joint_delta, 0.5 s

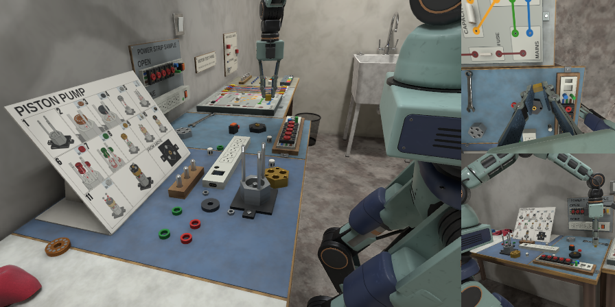R joints 35 55 -17 75 18 52 13, 457 -430 115, 1 0 -100, -94 -35 0, 22. Torso joints 362. Base. Camera 158 589 368, 37 -82 -44, -92 -40 -3

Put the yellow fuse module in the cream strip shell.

R547454484660539401510493 B500500500
